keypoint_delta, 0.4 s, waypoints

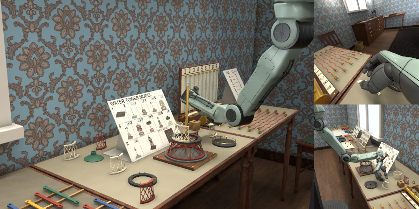R 327 490 1803, 18 69 70, 94 9 -32, 23, tips 20 35 148, 31 77 150, 8 77 150, -13 48 80. Base. Camera 1348, 0 22 98, 100 -1 0

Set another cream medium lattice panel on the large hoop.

R501534509497500501505501497t500500500i500500500m500500500r500500500 B500500500
